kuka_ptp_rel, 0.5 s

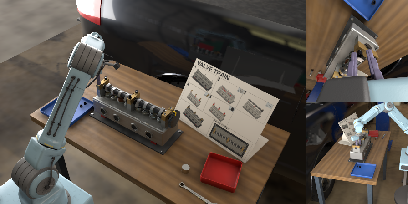R joints 7 40 46 89 -53 76 -112, 573 197 195, 1 -1 -100, 68 73 0, 21. Torso joints 493. Base. Camera -224 -666 1030, 63 44 -64, 57 -82 0

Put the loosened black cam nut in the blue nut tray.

PTP_REL {A1 -6.01, A2 -3.08, A3 -9.56, A4 0.34, A5 8.09, A6 -3.30, A7 43.53}
